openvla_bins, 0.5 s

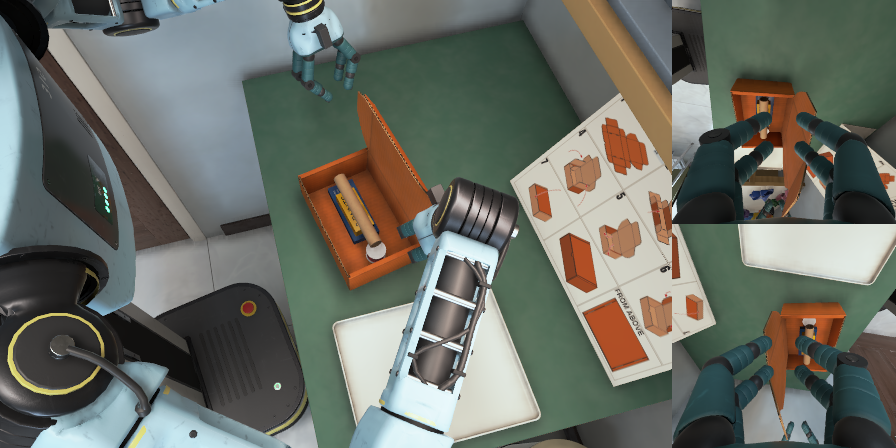R 144 13 726, 1 9 100, -92 39 -2, 23, tips 19 -20 131, 19 20 131, -19 20 131, -19 -20 131. L -7 -241 856, 28 61 74, 84 -52 11, 24, tips 19 20 131, 19 -20 131, -19 -20 131, -19 20 131. Base. Camera 901, -4 -43 -90

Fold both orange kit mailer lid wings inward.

139 124 130 128 128 128 54 128 128 128 128 128 128 128 128 128 128 128 128 151 120 129 129 133 133 56 128 128 128 128 128 128 128 128 128 128 128 128 128 128 128
